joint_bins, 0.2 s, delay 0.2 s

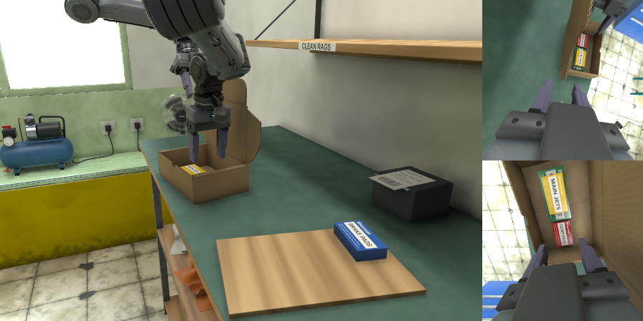R joints 0 24 -48 95 -48 -62 10, 244 -75 99, 0 12 -99, 100 -5 0, 63. L joints 10 36 -25 91 -80 -18 12, 353 173 210, -10 -57 -81, -99 5 9, 41. Torso joints 704. Base. Camera -169 -836 378, 53 79 -32, 83 -56 -1

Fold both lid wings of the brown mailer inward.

117 150 152 150 108 161 138 132 128 128 128 128 128 128 128 111 128 128 128 128
